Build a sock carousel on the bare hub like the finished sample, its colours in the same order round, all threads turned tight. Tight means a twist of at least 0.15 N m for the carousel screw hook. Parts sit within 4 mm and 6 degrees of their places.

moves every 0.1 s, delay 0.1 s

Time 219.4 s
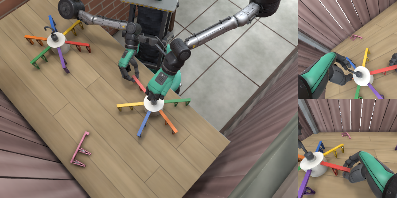C570 R480742366537578449419499441010t515534625i524560626m506557625r490541565l479539558e407712443 L503709335500600501559500581017t515469624i524437626m506437626r490460566l479461560e593644391

L500500501500445500500e464489482
L500500502500441499500
L499500502500439499500e446491479
L498503502500438499500
L498509503500438499500e442506483
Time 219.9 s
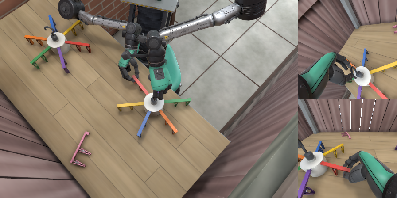C570 R480742366537578449419500441010t515534625i524560626m506557625r490541565l479539558e407712443 L503709335499600500466499594017t515469624i524437626m506437626r490460566l479461560e575639383

L498515503501443499500e449512487
L499511503501463499500e468510493
L500505502501485499500e488507497
Le497503499
hold
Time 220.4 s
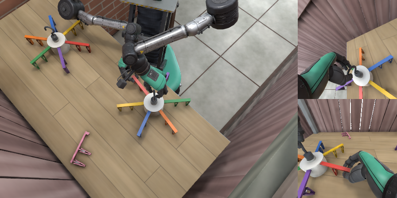C570 R480742366537578449419500441010t515534625i524560626m506557625r490541565l479539558e407712443 L502714336500600500410500543017t515469624i524437626m506437626r490460566l479461560e556643377

hold
L500509500500505500500
L500518500500513500500
L502516499500531500500
L502506498500548500500e537492508
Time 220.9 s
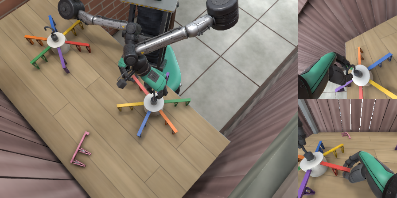C570 R480742366537578449419500441010t515534625i524560626m506557625r490541565l479539558e407712443 L503717336500600500414500550017t515469624i524437626m506437626r490460566l479461560e557644377

L502499499500557500500e546489513
L501499499500560500500
L500500499500560500500
L500500498500559500500e546504520
L500500498500555500500
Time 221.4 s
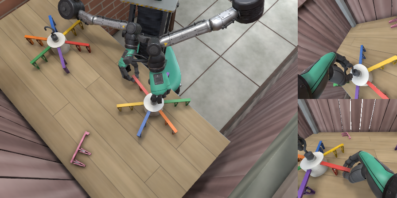C570 R480742366537578449419500441010t515534625i524560626m506557625r490541565l479539558e407712443 L503719335500600501492499600017t515469624i524437626m506437626r490460566l479461560e579643383

L499499499500551501500i500501499
L499499499500546501500
L499499499500541501500
L499499499500537501500i500501500
Re500500500 L498499499500536501500e503521498
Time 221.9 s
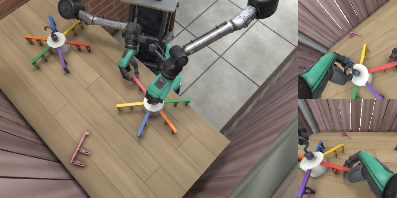C570 R480742366537578449419500441010t514534625i524560626m506557625r490541565l479539558e407712443 L503719335501600500572499570017t515469624i524437625m506437626r490460566l479461560e592646390

L499500500500539500500i500501500e500532495
L500501500500542500500e494538492
L500501500501546500500
L499501501501552500500
L497500501500558500500
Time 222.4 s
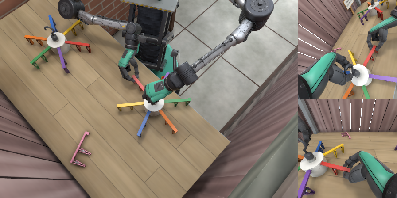C570 R480742366537578449419499441010t514534625i524560626m506557625r490541565l479539558e407712443 L502719334501600500600499506017t515469624i524438625m506437626r490460566l479461560e589660386

L497500502500560501500
L498499502500538500500i500500501
L500498500500493499500e506497502
L503494499499456499500i500499501
L505488500500442500500e550486523
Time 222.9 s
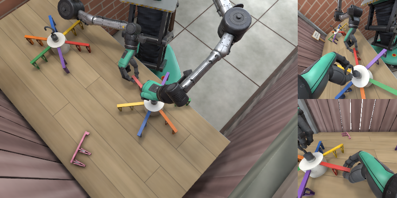C570 R480742366537578449419500441010t514534625i524560626m506557625r490541565l479539558e407712443 L501719334500600500583500445017t515469624i524438626m506437626r490460566l479461560e575664379

L503483500499443501500e543481524
L501483500499448501500i500500499e531480520
L500485500499452501500
L500487500499454501500
L500491501499456501500
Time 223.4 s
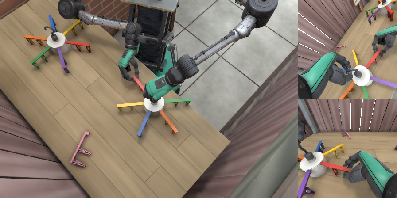C570 R480742366537578449419500441010t514534625i524560626m506557625r490541565l479539558e407712443 L503712334501600500593499536017t515469624i523438625m506437626r490460566l479461560e594656389

L501494501500456501500e499486500
L501496501500453500500e491485495
L500498501500450500500e482487489
L499499501499446500500
L500500502500442499500e459491478
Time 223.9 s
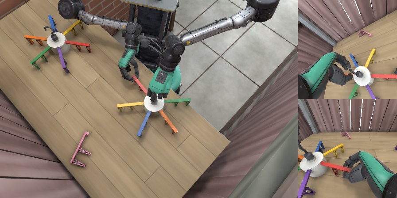C570 R480742366537578449419500441010t514534625i524560626m506557625r490541565l479539558e407712443 L503709335499600501537499593017t515469624i524437625m506437626r490460566l479461560e592649389

L500500502500439499500
L499501502500439499500e447495479
L498506503500439499500
L498513504501439499500e444501486
L498514504501452499500e454496492
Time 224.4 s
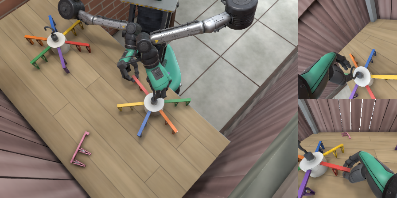C570 R480742366537578449419500441010t514534625i524560626m506557625r490541565l479539558e407712443 L503710335499600499437500578017t515469624i524437625m506437626r490460566l479461560e569647379

L499507502501475499500
hold
hold
L501499500500500500500
hold
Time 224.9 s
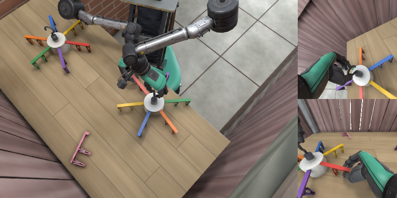C570 R480742366537578449419500441010t515534625i524560626m506557625r490541565l479539558e407712443 L503714336500600500410500544017t515469624i524437625m506437626r490460566l479461560e557646377

hold
L500509500500499500500
L500518500500502500500
L501515499500523500500
L502505498500546500500e533492506
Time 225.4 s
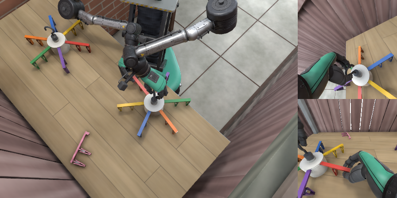C570 R480742366537578449419500441010t515534625i524560626m506557625r490541565l479539558e407712443 L503718336500600500412500547017t515469624i524437625m506437626r490460566l479461560e557648376

L502499499500559500500e546488512
L501499499500561500500
L500500499500562500500e552499519
L500499498499561500500
L500500499499558500500
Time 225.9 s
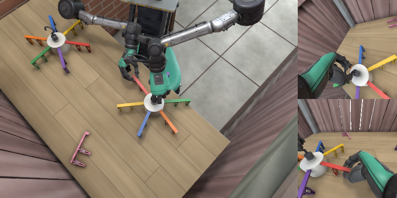C570 R480742366537578449419500441010t515534625i524560626m506557625r490541565l479539558e407712443 L503719335501600501495499600017t515469624i523437625m506437626r490460566l479461560e578645382

L499500499500554501500e531502518
L499500499500548501500
L499499498500542501500i501500501
L499499499500539501500
L498498499500538501500e503515499
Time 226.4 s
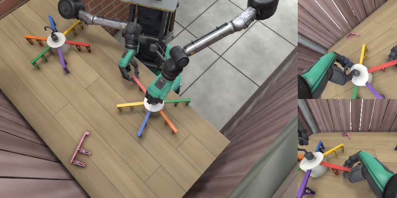C570 R480742366537578449419500441010t515534625i524560626m506557625r490541565l479539558e407712443 L503719334501600500574499568017t515469624i524437626m506437626r490460566l479461560e592647389

L498499499500539501500i500501500e500528496
L499500500500541500500e494535492
L500500500500544500500e486536489
L499501501500552500500i500500499
L498501502501558500500
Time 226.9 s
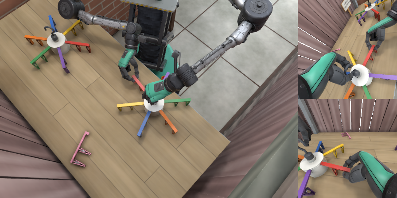C570 R480742366537578449419500441010t515534625i524560626m506557625r490541565l479539558e407712443 L502719334501600500600499501017t515469624i524438626m506437626r490460566l479461560e590660387

L497499502500561500500
L497499501500544500500
L499498500500499500500i500499500e500498500
L502495499500460499500e536492514
L505488499499443499500e551487523
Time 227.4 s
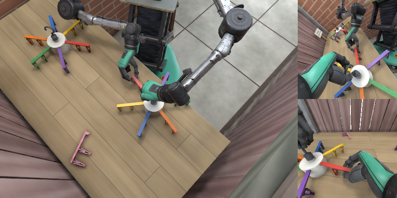C570 R480742366537578449419500441010t514534625i524560626m506557625r490541565l479539558e407712443 L501719334500600500587500451017t515469624i524437625m506437626r490460566l479461560e575666379

L504484500499442500500e544484523
L501483500499447501500e533483520
L500484500499452501500e523482516
L500488501499454501500
L501491501499455501500
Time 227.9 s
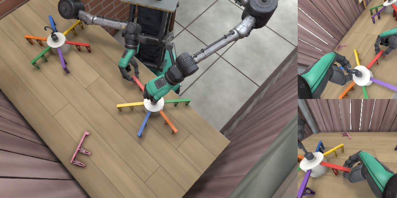C570 R480742366537578449419500441010t515534625i524560626m506557625r490541565l479539558e407712443 L503712334501600500591499542017t515469624i524437625m506437626r490460566l479461560e594658389

L501493501500455501500e498487500
L501496501500452500500e492488495
L500498501500449500500e483489489
L500499501500445500500
L500499501500442499500
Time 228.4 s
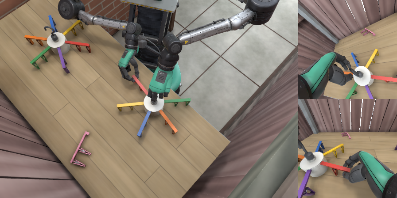C570 R480742366537578449419500441010t515534625i524560626m506557625r490541565l479539558e407713443 L503709335499600501528500596017t515469624i524437625m506437626r490460566l479461560e592652389

L500501502500439499500e451492476
L499501503500438499500
L499505503500439499500
L498514504501439499500e444499486
L499514503501452499500e453491492
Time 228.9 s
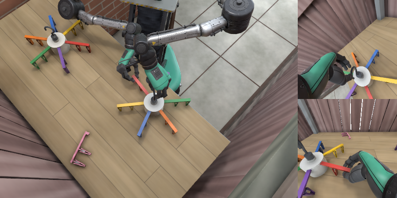C570 R480742366537578449419500441010t515534625i524560626m506557625r490541565l479539558e407712443 L503711336498600500429499571017t515469624i524437625m506437626r490460566l479461560e570651378

L499506501500475498500e475491498
L501502501501493499500e491498499
L501499501
hold
L499499500500500500500
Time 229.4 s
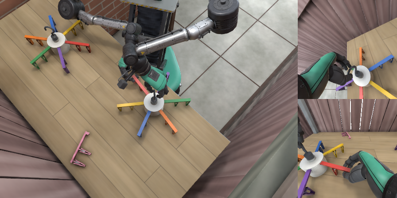C570 R480742366537578449419500441010t515534625i524560626m506557625r490541565l479539558e407713443 L503714336500600500410500544017t515469624i524437625m506437626r490460566l479461560e558648376

hold
L500505501500502500500
L500514501500506500500
L501516500500519500500
L501509498500539500500e527496505
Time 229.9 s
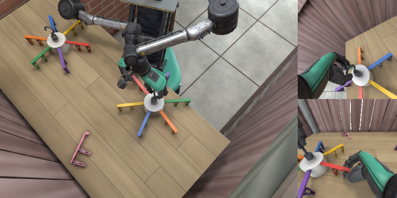C570 R480742366537578449419500441010t515534625i524560626m506557625r490541565l479539558e407712443 L503718336500600500413500549017t515469624i524437625m506437626r490460566l479461560e558649376

L502502498500554500500e542490510
L501499499500559500500
L501500499500560500500
L500499498500560500500e549503521
L500500498500558500500i500501501
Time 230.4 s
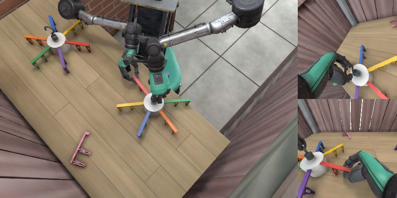C570 R480742366537578449419500441010t515534625i524560626m506557625r490541565l479539558e407712443 L503719335501600501491499600017t515469624i524437625m506437626r490460566l479461560e578648382

L500500499500553501500e532503519
L499500499500549501500e522499515
L499498499500544501500
L499500499500540501500
L499499499500538501500i500501499
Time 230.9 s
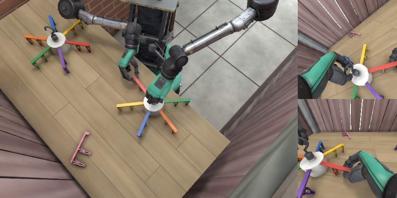C570 R480742366537578449419500441010t515534625i524560626m506557625r490541565l479539558e407712443 L503719335501600500571499570017t515469624i524437626m506437626r490460566l479461560e592648389

L498500499500538501500e498518496
L498500500500540500500e495530493
L499500501500542500500e489536490
L499500501501549500500
L499500501501555500500
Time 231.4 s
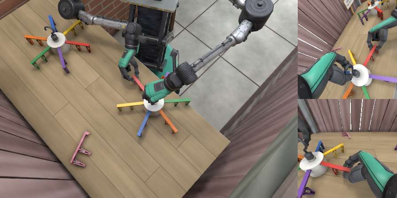C570 R480742366537578449419500441010t514534625i524560626m506557625r490541565l479539558e407712443 L502719334501600500600499506017t515469624i524438625m506437626r490460566l479461560e591660387

L498500501500559500500
L498500502500555500500
L499499501500517500500e483500493
L501497499500472499500i500499500
L504491499499446499500e548489520
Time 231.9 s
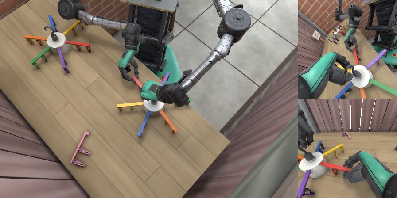C570 R480742366537578449419500441010t514534625i524560626m506557625r490541565l479539558e407712443 L501719334500600500583500445017t515469624i524438625m506437626r490460566l479461560e573665379

L504485500499441500500e548484524
L502482500499445501500e538481522
L501484500499451501500e527482518
L500486500499454501500
L501490501499455501500
